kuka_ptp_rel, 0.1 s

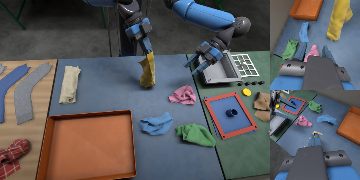R joints -47 -11 126 -3 -68 -2, 384 93 286, 53 50 -68, 73 -68 7, 3. L joints 41 -4 109 48 -103 -112, 425 298 230, 43 -59 -68, -90 -24 -36, 56. Torso joints 840. Base. Camera 738 10 704, -39 5 -92, 0 100 6

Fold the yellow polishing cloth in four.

R: PTP_REL {A1 0.92, A2 0.60, A3 1.32, A4 -1.09, A5 -3.18, A6 -3.44}
R: GRIP(0.0)
L: PTP_REL {A1 -0.86, A2 -0.23, A3 -0.83, A4 1.08, A5 0.31, A6 1.36}
